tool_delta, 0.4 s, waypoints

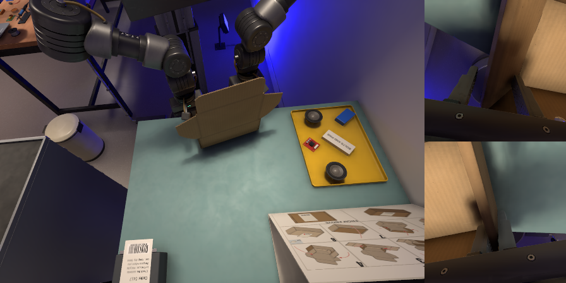R -133 636 459, 0 100 0, -95 0 -32, 9. L 67 625 526, -3 100 -1, -95 -3 -32, 52. Base. Camera 1522, -8 87 49, 100 9 0

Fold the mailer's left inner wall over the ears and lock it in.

R499500499500500500491 L500491510502500500499 B500500500
